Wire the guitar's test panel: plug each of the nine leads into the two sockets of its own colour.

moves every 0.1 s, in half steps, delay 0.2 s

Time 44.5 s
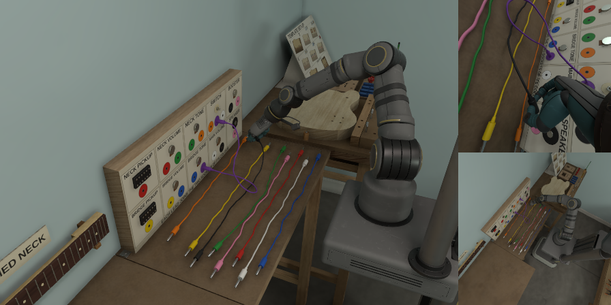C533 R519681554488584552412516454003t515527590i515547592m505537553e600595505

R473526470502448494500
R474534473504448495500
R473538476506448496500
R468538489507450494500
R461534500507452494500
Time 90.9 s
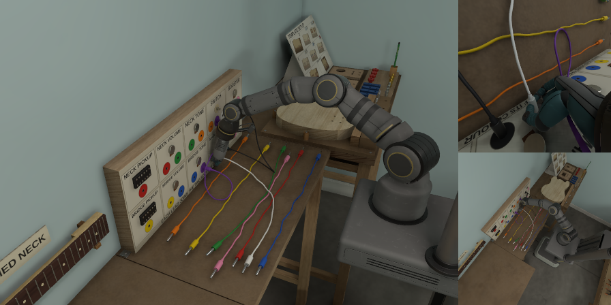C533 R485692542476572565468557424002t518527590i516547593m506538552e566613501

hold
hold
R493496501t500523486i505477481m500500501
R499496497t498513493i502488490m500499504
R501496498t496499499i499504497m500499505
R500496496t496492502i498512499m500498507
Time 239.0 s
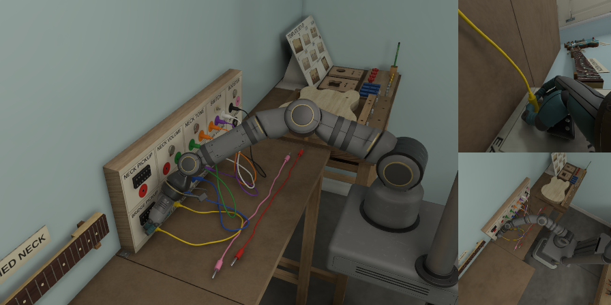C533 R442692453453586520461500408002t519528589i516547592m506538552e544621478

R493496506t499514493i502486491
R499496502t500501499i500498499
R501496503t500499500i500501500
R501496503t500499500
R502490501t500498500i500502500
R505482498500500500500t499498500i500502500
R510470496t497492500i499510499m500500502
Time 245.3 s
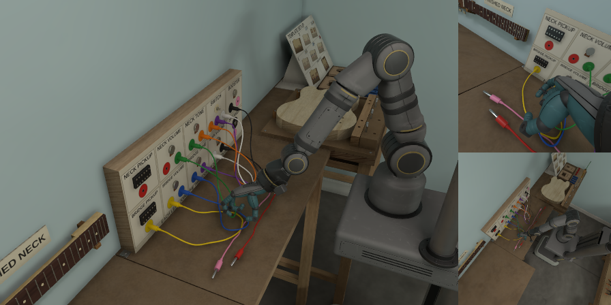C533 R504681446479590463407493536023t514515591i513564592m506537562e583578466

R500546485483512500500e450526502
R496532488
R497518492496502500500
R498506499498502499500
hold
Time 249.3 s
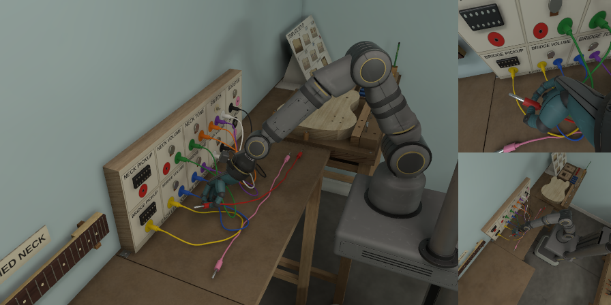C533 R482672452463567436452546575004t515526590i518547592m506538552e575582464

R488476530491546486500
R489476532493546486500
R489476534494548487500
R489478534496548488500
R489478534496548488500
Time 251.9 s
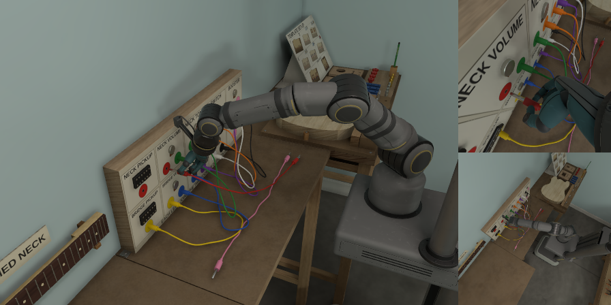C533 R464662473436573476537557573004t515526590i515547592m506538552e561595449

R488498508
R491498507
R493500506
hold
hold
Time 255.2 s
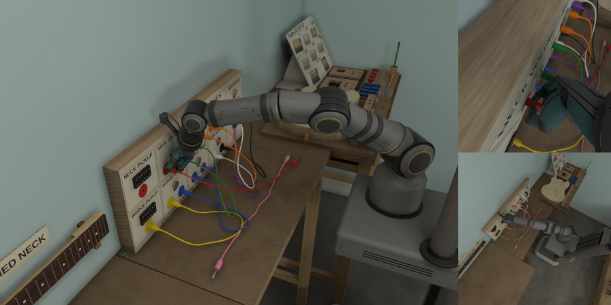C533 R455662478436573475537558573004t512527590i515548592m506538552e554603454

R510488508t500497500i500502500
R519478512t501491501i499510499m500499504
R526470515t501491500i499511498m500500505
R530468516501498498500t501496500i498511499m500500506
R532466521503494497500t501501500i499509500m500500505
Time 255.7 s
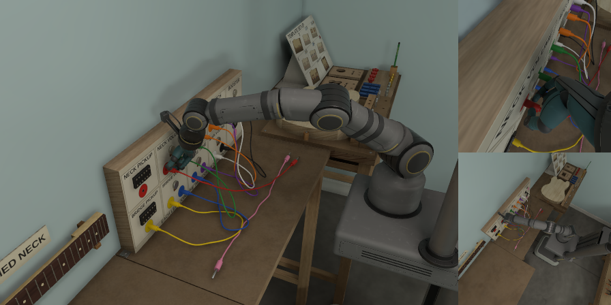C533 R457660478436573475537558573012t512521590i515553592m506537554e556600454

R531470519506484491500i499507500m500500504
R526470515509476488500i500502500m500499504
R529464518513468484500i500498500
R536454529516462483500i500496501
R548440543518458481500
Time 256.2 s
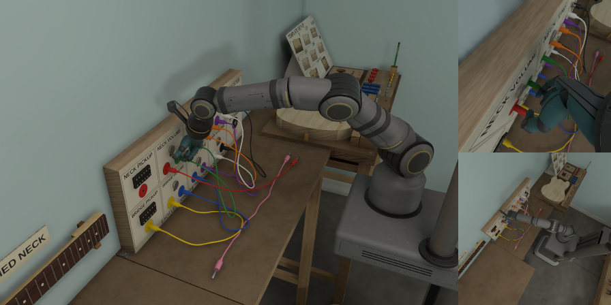C533 R463654481442576472533554578018t514520590i514563591m506537561e560595455

R558428555518458481500
R570424569518456481500
R577430578518456481500
R583446589517454483500
R587468595517454485500
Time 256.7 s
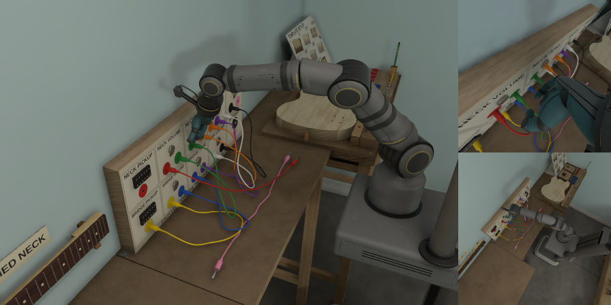C533 R474641490461586468514540591015t514520590i514559592m506536562e568587459

R587496599519454486500
R587522599518454488500
R586546597517454490500
R585564594517454490500
R586574588518454492500
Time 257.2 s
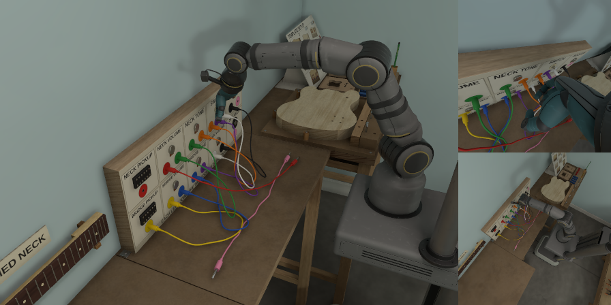C533 R492639510480593470487528595015t514520590i514559592m506536562e579580466

R585580583518454492500
R588582576520454493500
R591582569522454494500
R596580562524454494500
R601576555526456495500
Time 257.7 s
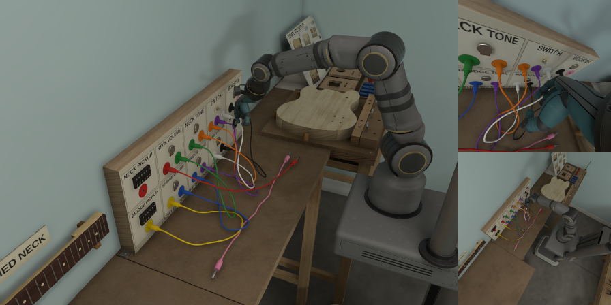C533 R510654527494597478458518589015t514520590i514559592m506536562e585578471

R602572547530460495500
R602566541533462492500
R597560532536466491500
R590554527537470489500
R584550521537474487500
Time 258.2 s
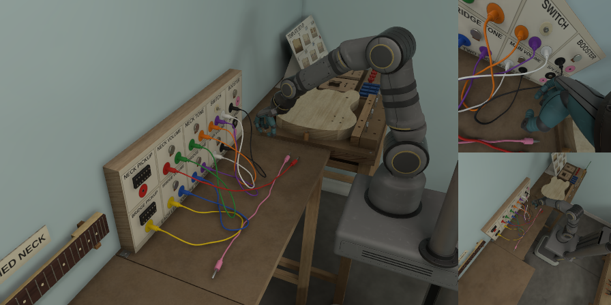C533 R528668537501600494436505576015t514520590i514559592m506536562e591576474

R577548518541476484500
R568544514542478482500
R556542510542480480500e491504512
R543540506540482480500
R533538504541484478500
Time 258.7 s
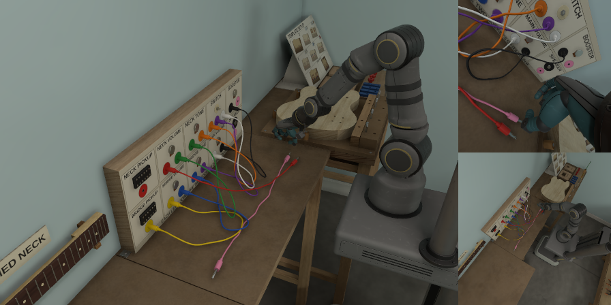C533 R545678542509597522422493562015t514520590i514559592m506536562e595576476

R523532503537488478500
R514528501532490480500
R509526499521494485500
R504526500514496491500
R500520500
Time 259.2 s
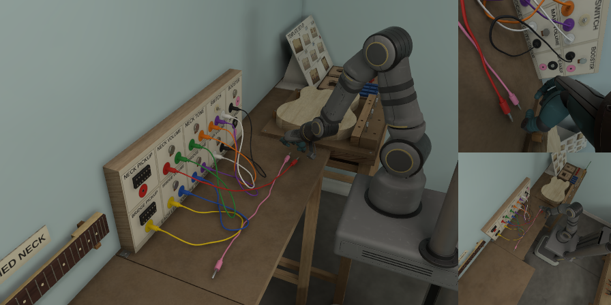C533 R552686544519584550414489550015t514520590i514559592m506536562e588578480

R500512500503498497500
hold
hold
hold
hold
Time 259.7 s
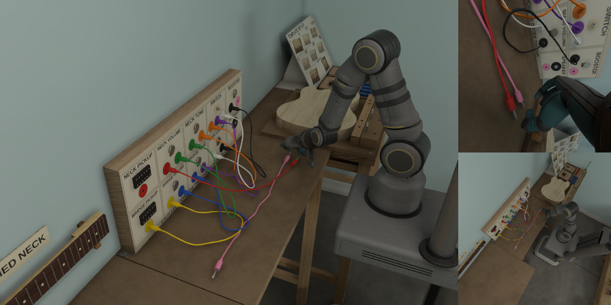C533 R553689544521581555413490548015t514520590i514559592m506536562e585580482

hold
R497500501
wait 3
R500514500
R499530502
R499548502
R499556502
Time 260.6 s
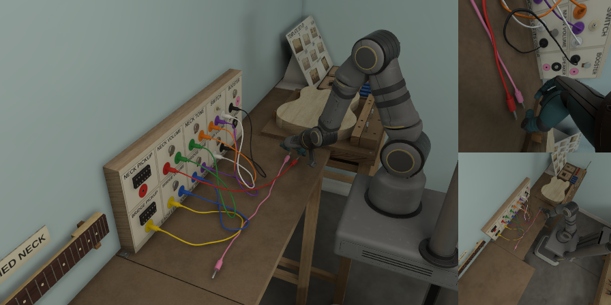C533 R553690544521581554413490548015t514520590i514559592m506536562e583581483

R499550502499500502500
R500540500
hold
R500512500
hold
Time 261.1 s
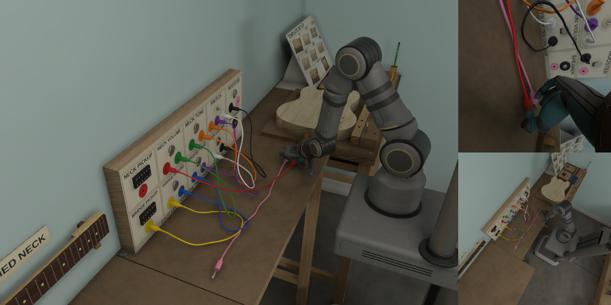C533 R552699544520582554413489548015t514520590i514559592m506536562e576587488

hold
hold
hold
Rt501502500i501496500
Rt501503500i501495500
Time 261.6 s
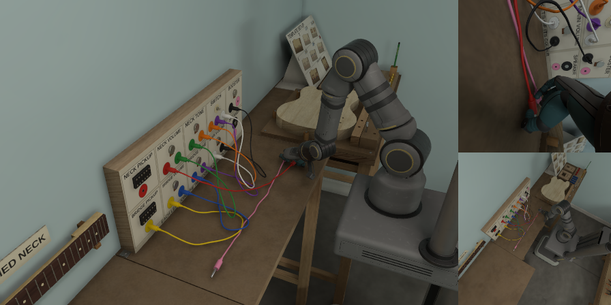C533 R552700544520582554413489548015t514520590i514559592m506536562e575588489

Rt501503500i501495500
Rt500503500i500495500
Rt500503500i500495500
Rt500503500i501495500
Rt500503500i501495500
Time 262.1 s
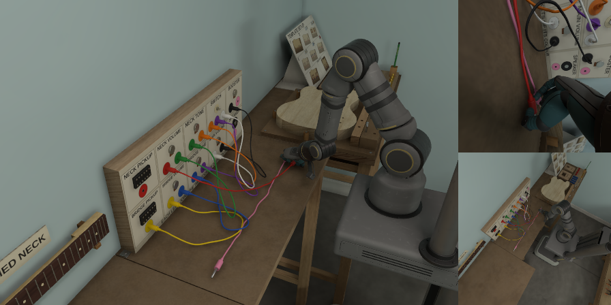C533 R552700544520582554413489548009t515523591i515553592m506536562e575588489

Rt500503500i501495500
Rt500499499i500499499
Rt501506497i501494496m500500498
Rt501512493i502489492m500500497
Rt502516492i503486491
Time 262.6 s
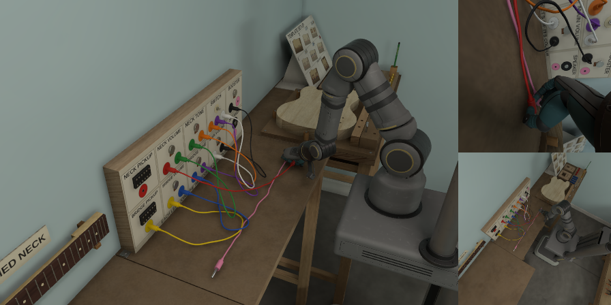C533 R552700544520582554413489548005t515525591i515548592m506536562e575588489

Rm500500497
Rt502517492i501485491m500500497
Rt502512494i502488494
Rt502510495i502490495m500500497
Rt502512494i502489494
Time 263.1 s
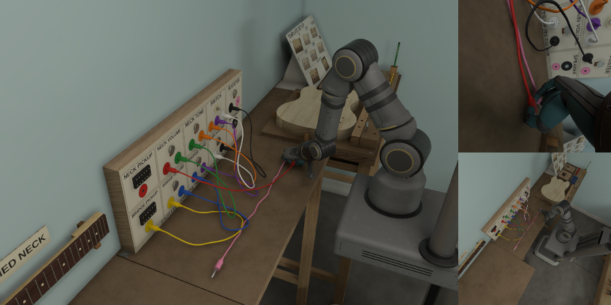C533 R552700544520582554413489548004t514526591i516548591m506536558e576587489

Rt501510495i501490495m500500497
Rt502512494i499488493
Ri502488493
Rt502509496i502492495m500501498
Ri502491495
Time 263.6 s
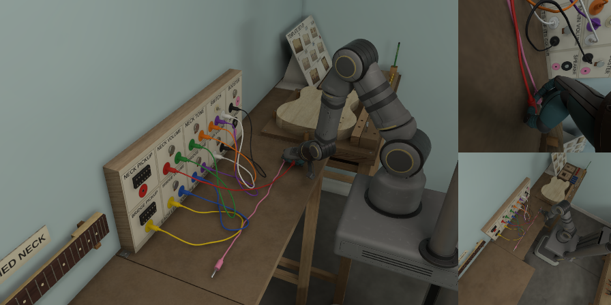C533 R552700544520582554413489548004t514526591i515548592m506536554e575587489

Ri502492495
Rt502510495i502490494
Rt502512494i502489493
R498490499t502514493i501487492
R496466499i500487491
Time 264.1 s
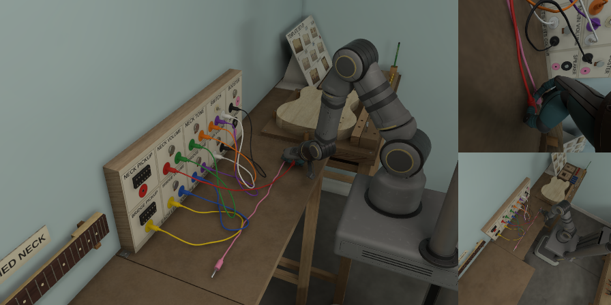C533 R552700544520582554413489548004t514526590i519547592m506537552e576587489

R487438495500498500500t502510495i502491494m500501500
R469420486498492499500t501508496i501493496
R445418471496484499500t501508496
R420424457493472495500
R402434444491464494500
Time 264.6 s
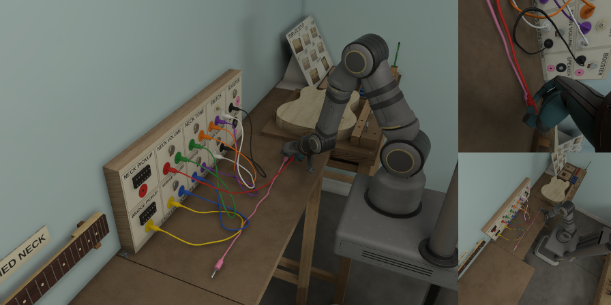C533 R551692543520582554413490547005t515526591i515548592m506538552e581582484

R393444429491458494500
R393452417493456497500
R398460404494454498500
R408464395496452499500
R419470384499450497500
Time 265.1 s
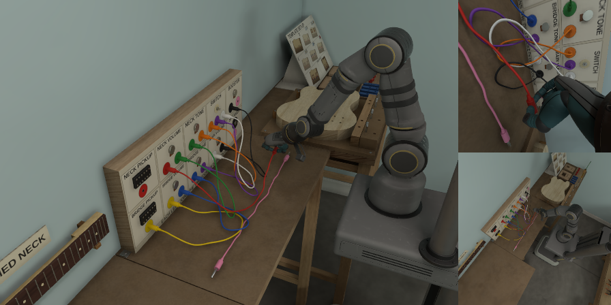C533 R532679531510584554404494526005t515526591i515548592m506538552e590576474

R429472377499448497500
R437476372501448496500
R442478369503448497500t501509496i502492496
R443482367503448497500
R443482367503450497500
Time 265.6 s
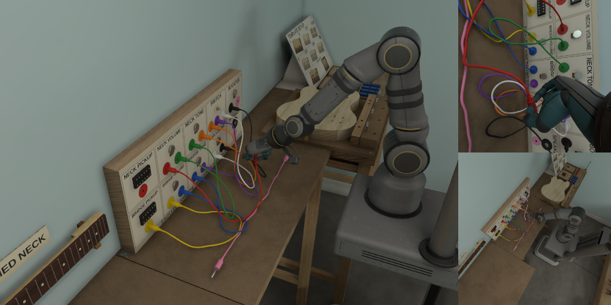C533 R515673508493584553400497491005t515526591i515548592m506538552e593575469

R440482369503450497500t501510495i501491495
R435482371503450499500
R429480377503450499500
R420480382501450498500t501511494i501490494
R411478389501452498500t501513493i501488493
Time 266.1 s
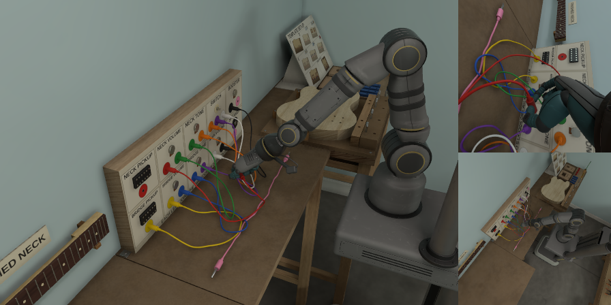C533 R502670481476583550410500457005t515526591i517548592m506538552e592575466

R401478398499454497500t501515492i501487491
R393476406496456499500t502516491i501485490
R387476416492456499500t502517491i501485489
R381476427488454502500
R383478443484454502500
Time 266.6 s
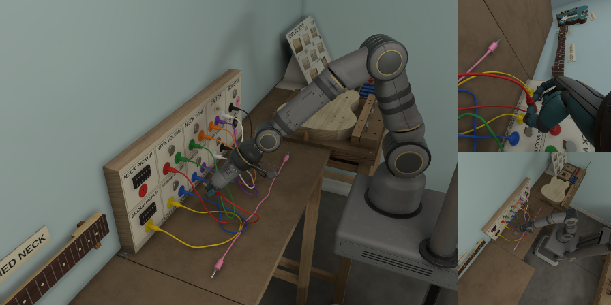C533 R481665456461583539431502428004t515526590i517548592m506538552e578581469

R389480464483456504500e413588577
R403484489483462504500e424590567
R419488509488474504500e439580545
R439494519492484503500e455562525
R464498516e475536509
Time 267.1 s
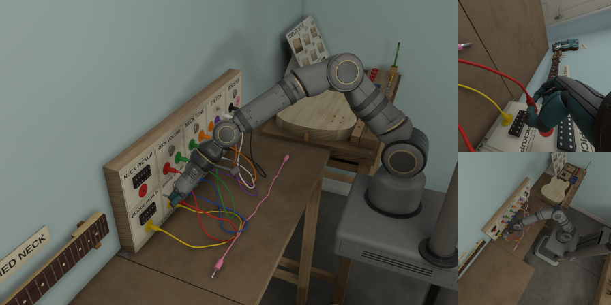C533 R459662446452586518455494411004t515526591i516548592m506538552e561597482

hold
Rt503516491i503485490
Rt502512494i501489494
Rt502508496i501493496
Rt501508496
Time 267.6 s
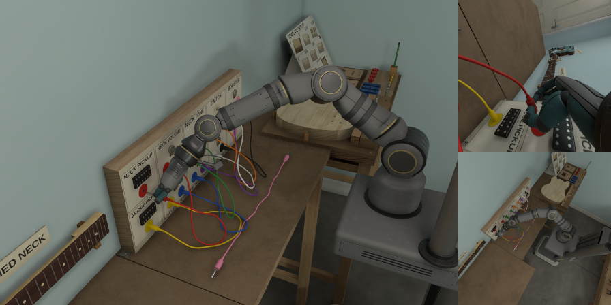C533 R453661448450586514460492409005t515526591i516548592m506538552e558601483

R501498503i498493495
hold
R503496503
hold
hold
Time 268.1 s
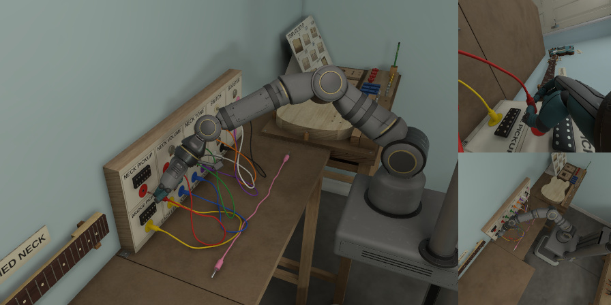C533 R453661448450586514460492409005t516526591i515548592m506538552e558601484

hold
hold
hold
R493502501
R487504501
R481504503
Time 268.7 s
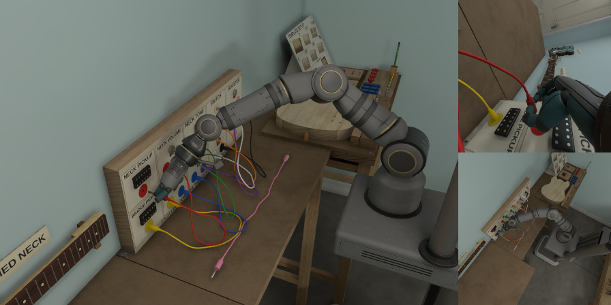C533 R453661448450586514460492409005t516526591i515548592m506538552e558601484

R483502506
R486498507
R488498508
R488498508
R491498507
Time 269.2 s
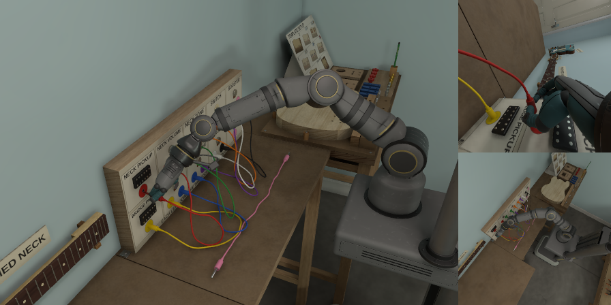C533 R450662449450586514460492409005t516526591i515548592m506538552e556604483

R493498506
hold
hold
hold
hold
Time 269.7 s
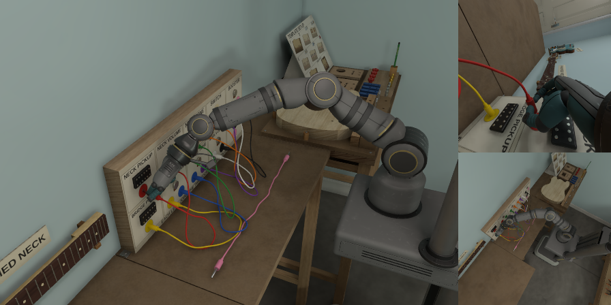C533 R448662450450586514460492409005t516526591i515548592m506538552e555605482

R499498504t500512494i502490495
R497496507i502490494
R494496509t500514493i503488494
R492496510
R488498508t500515493i503487493
R486500509t500517490i503485490
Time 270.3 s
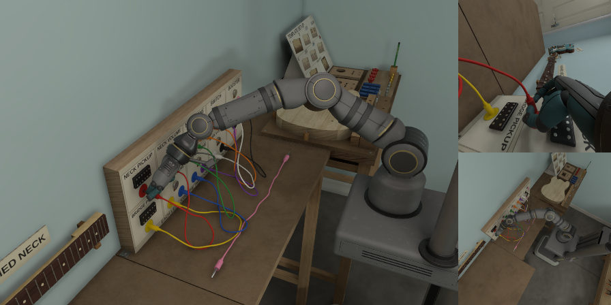C533 R448661450450586514460492409005t516526591i515548592m506538552e554606482

R485502511t501520489i504483488
R485502511498500499500t501522487i504481486
R486502509t502524485i505479484
R486502509t502526482i505477481
hold
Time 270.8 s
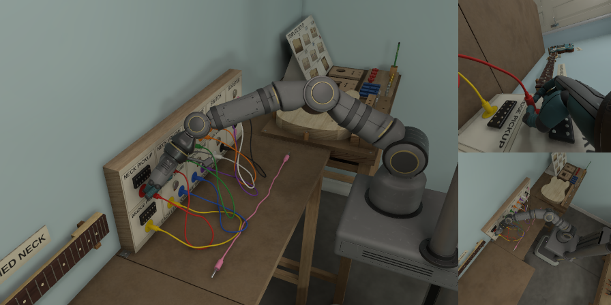C533 R446661451450586513460491409005t516526591i516547592m506538552e553608482

hold
hold
R494504504
R491504505
R489504506
hold
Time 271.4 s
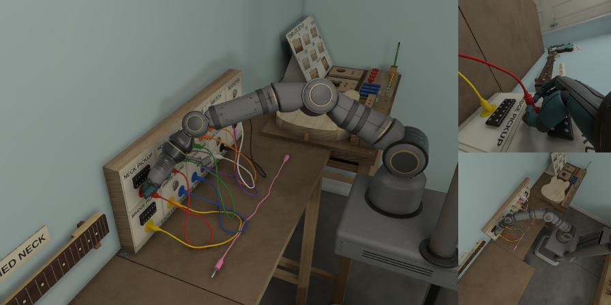C533 R445661452450586513460491409004t517526591i516547592m506538552e552609482

hold
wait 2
R496504505t500516491i503486491
R502504501501502503500t500502499i500498499
R518504492506510513500t500499500i500501500
R535504482512516524500t500498500i500502500
